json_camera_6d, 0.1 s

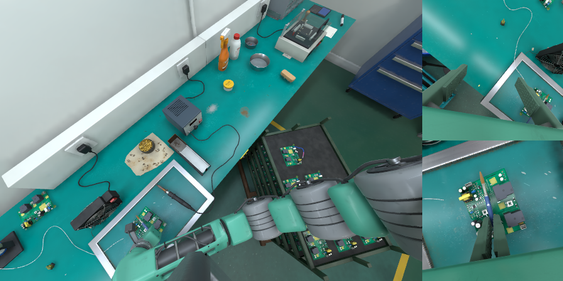R -251 371 577, -23 15 96, 67 -69 27, 6. L -407 497 378, -41 22 89, 27 -90 35, 104. Base. Camera 1441, 0 -36 -93
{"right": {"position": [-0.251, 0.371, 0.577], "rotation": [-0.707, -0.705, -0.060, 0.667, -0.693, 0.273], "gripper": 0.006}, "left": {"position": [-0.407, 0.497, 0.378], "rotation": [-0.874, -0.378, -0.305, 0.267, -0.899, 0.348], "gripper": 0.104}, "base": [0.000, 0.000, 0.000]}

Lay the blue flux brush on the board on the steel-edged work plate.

{"right": {"position": [-0.251, 0.373, 0.582], "rotation": [-0.708, -0.704, -0.060, 0.667, -0.693, 0.273], "gripper": 0.000}, "left": {"position": [-0.407, 0.497, 0.378], "rotation": [-0.874, -0.378, -0.305, 0.267, -0.899, 0.348], "gripper": 0.104}, "base": [0.000, 0.000, 0.000]}
